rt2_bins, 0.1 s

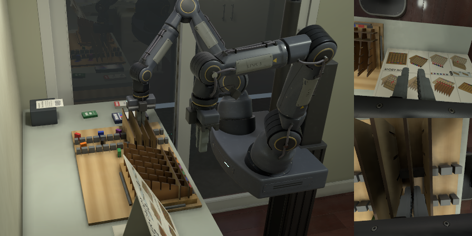R 417 -286 85, 0 0 -100, -100 0 0, 3. L 389 331 345, 0 0 -100, 1 100 0, 14. Base. Camera 780 1313 987, -27 -84 -47, -96 29 4

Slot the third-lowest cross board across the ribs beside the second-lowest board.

0 128 130 144 128 128 128 255 128 128 128 128 128 128 223 128 128 128
